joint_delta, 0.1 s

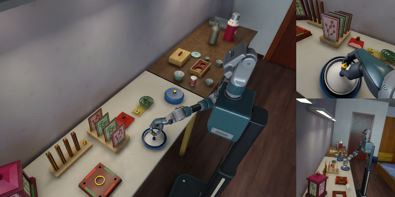R joints 7 33 -52 117 -2 -54 76, 410 22 73, 7 45 -89, 100 -4 6, 12, tips 15 34 124, 24 61 125, 6 61 125, -10 42 56, -22 42 51. Torso joints 902. Base. Camera 108 844 1270, 29 -65 -71, -89 -44 4

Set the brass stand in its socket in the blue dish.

R498497498496494499499488t502516495i499492497m501493497r500500500l501500500 B500500500
